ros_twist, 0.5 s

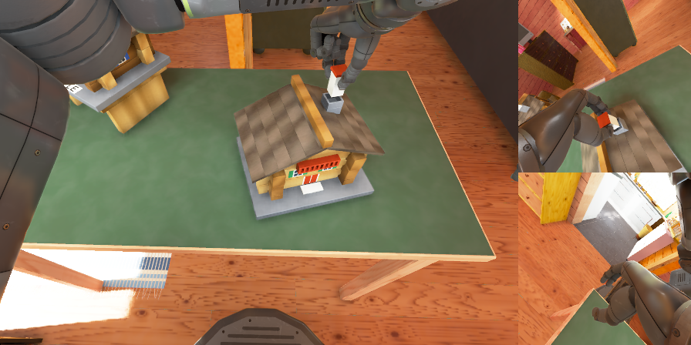R 357 -416 119, 0 0 -100, -97 -24 0, 50, tips 15 14 125, 24 79 125, 7 79 125, -10 40 66, -22 39 60. L 526 -122 197, 0 0 -100, -96 -27 -1, 16, tips 15 -32 124, 23 -63 125, 7 -64 125, -10 -43 56, -22 -42 51. Base. Camera 162 -1 458, 55 2 -83, 2 -100 -1

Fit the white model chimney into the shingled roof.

right_twist: {linear: {x: 0.000, y: 0.000, z: 0.000}, angular: {x: 0.00, y: 0.00, z: 0.00}}
right_gripper: {position: 0.050}
right_thumb: {thumb_x: 0.000, thumb_y: 0.000, thumb_z: 0.000}
right_index: {index_x: 0.000, index_y: 0.000, index_z: 0.000}
right_middle: {middle_x: 0.000, middle_y: 0.000, middle_z: 0.000}
right_ring: {ring_x: 0.000, ring_y: 0.000, ring_z: 0.000}
right_little: {little_x: 0.000, little_y: 0.000, little_z: 0.000}
left_twist: {linear: {x: -0.001, y: 0.000, z: -0.008}, angular: {x: 0.00, y: 0.00, z: 0.01}}
left_gripper: {position: 0.001}
left_thumb: {thumb_x: 0.000, thumb_y: 0.004, thumb_z: 0.000}
left_index: {index_x: 0.000, index_y: 0.000, index_z: 0.000}
left_middle: {middle_x: 0.000, middle_y: 0.000, middle_z: 0.000}
left_ring: {ring_x: 0.000, ring_y: 0.000, ring_z: 0.000}
left_little: {little_x: 0.000, little_y: 0.000, little_z: 0.000}
cmd_vel: {linear: {x: 0.000, y: 0.000}, angular: {z: 0.000}}
